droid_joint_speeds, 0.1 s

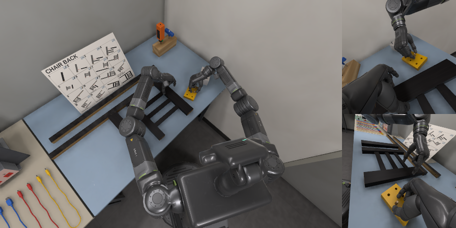R joints 82 21 -56 40 100 -92 -53, 603 -150 35, -33 9 -94, 25 97 0, 11, tips 15 28 124, 15 65 126, 7 44 74, -9 40 66, -21 39 59. L joints 85 11 -61 48 90 -73 -27, 640 11 64, -18 -10 -98, -49 87 0, 52, tips 15 -1 124, 15 -92 126, 6 -44 74, -10 -40 66, -21 -39 60. Torso joints 201. Base. Camera 87 212 930, 39 -17 -90, -26 -96 7

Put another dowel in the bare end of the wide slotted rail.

[0.00, 0.00, 0.00, 0.00, 0.00, 0.00, 0.00, 0.88, 0.000, 0.000, 0.000, 0.000, 0.000, 0.000, 0.000, 0.000, 0.000, 0.000, 0.000, 0.000, 0.000, 0.000, 0.000, 0.00, 0.00, 0.00, 0.00, 0.00, 0.00, 0.00, 0.46, 0.000, 0.000, 0.000, 0.000, 0.000, 0.000, 0.000, 0.000, 0.000, 0.000, 0.000, 0.000, 0.000, 0.000, 0.000, 0.000, 0.000, 0.000, 0.00]
